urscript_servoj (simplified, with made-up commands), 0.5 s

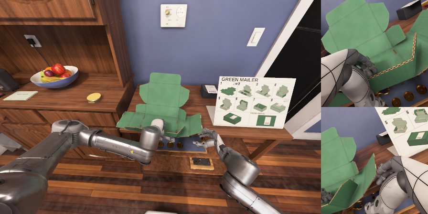R joints -2 46 -38 136 -11 -49 118, 515 -164 848, 40 75 -53, 88 -47 0, 53, tips 13 16 134, 25 85 136, 7 85 135, -11 86 131. L joints 54 38 -85 126 3 -90 106, 563 25 811, 23 -13 -96, -97 -2 -23, 62, tips 12 -12 134, 25 -90 136, 7 -90 135, -11 -90 131. Torso joints 658. Base. Camera 158 6 1366, 75 5 -66, 7 -100 0
right: servoj([-0.0335, 0.8005, -0.6648, 2.3816, -0.1956, -0.8559, 2.0667])
right: rq_move(124)
right: set_thumb([0.013, 0.016, 0.134])
right: set_index([0.025, 0.085, 0.136])
right: set_middle([0.007, 0.085, 0.135])
right: set_ring([-0.011, 0.086, 0.131])
left: servoj([0.9418, 0.6680, -1.4923, 2.2035, 0.0458, -1.5633, 1.8481])
left: rq_move(103)
left: set_thumb([0.012, -0.012, 0.134])
left: set_index([0.025, -0.090, 0.136])
left: set_middle([0.007, -0.090, 0.135])
left: set_ring([-0.011, -0.090, 0.131])
set_torso([0.658])
set_base([0.000, 0.000, 0.0000])

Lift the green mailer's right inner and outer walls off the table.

right: servoj([0.3752, 0.8691, -0.8267, 2.4039, 0.1314, -1.0069, 1.9834])
right: set_thumb([0.012, 0.016, 0.134])
right: set_index([0.024, 0.086, 0.136])
left: servoj([0.9345, 0.6709, -1.4873, 2.1751, 0.0943, -1.5095, 1.8403])
left: rq_move(90)
left: set_thumb([0.013, -0.012, 0.134])
left: set_middle([0.008, -0.101, 0.139])
set_torso([0.657])
set_base([0.000, 0.000, -0.0001])
